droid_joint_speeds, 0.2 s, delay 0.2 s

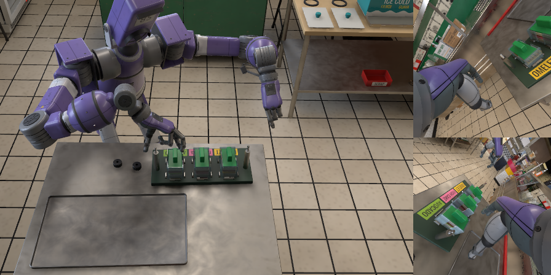R joints 121 43 -67 118 79 -74 5, 500 -51 993, 24 -10 -96, 42 91 2, 96, tips 15 -12 123, 23 101 126, 6 106 125, -10 40 66. L joints 101 70 -43 105 76 -80 -4, 550 349 993, 13 22 -97, -88 48 -1, 35, tips 15 -12 125, 15 -81 125, 6 -43 74, -10 -40 66. Torso joints 317. Base. Camera 1419 -444 2019, -61 37 -70, 50 87 3

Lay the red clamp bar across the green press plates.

[0.00, 0.02, 0.01, 0.02, 0.01, 0.00, 0.00, 0.00, 0.000, 0.000, 0.000, 0.000, 0.000, 0.000, 0.000, 0.000, 0.000, 0.000, 0.000, 0.000, 0.01, 0.00, 0.00, 0.03, 0.00, -0.01, 0.02, 0.64, 0.000, 0.000, 0.000, 0.000, 0.000, 0.000, 0.000, 0.000, 0.000, 0.000, 0.000, 0.000, 0.000, 0.088, 0.098, -0.13]
